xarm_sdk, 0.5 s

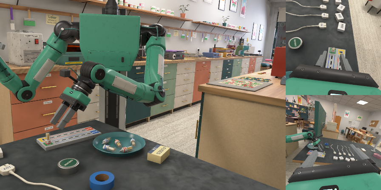R 515 -429 328, 72 69 -7, 66 -65 36, 110. L 708 -105 78, 40 -48 -78, -77 -64 0, 45. Camera 1452 142 351, -97 4 -22, 3 100 5
right.set_servo_cartesian([515.3, -429.2, 327.8, 100.9, -68.3, 123.8])
right.set_gripper_position(850)
left.set_servo_cartesian([708.3, -104.8, 77.7, 179.8, -39.2, -49.8])
left.set_gripper_position(345)

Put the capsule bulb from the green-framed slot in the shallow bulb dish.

right.set_servo_cartesian([515.4, -429.2, 327.7, 100.9, -68.2, 123.8])
left.set_servo_cartesian([727.9, -126.5, 45.1, 179.3, -38.7, -49.9])
